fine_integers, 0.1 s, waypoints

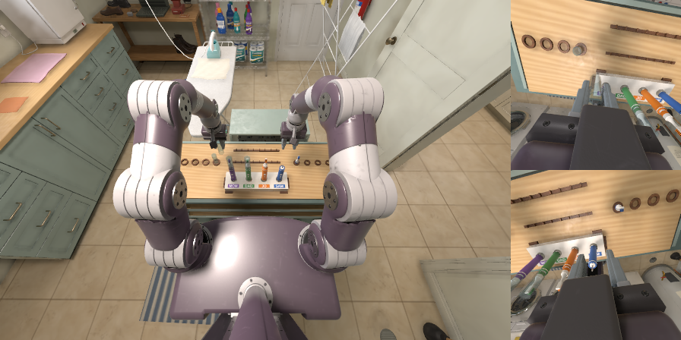R 482 -149 250, -1 1 -100, 0 -100 -1, 39. L 497 166 234, 7 0 -100, -5 -100 0, 25. Base. Head 0 60. Camera 10 0 858, 49 0 -87, 0 -100 0
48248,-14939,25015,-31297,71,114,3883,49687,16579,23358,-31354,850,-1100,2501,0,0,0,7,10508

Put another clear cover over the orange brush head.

50240,-18159,21008,-31330,33,7,3883,48025,12387,26473,-31328,2824,-943,2035,-7,-90,0,84,10487
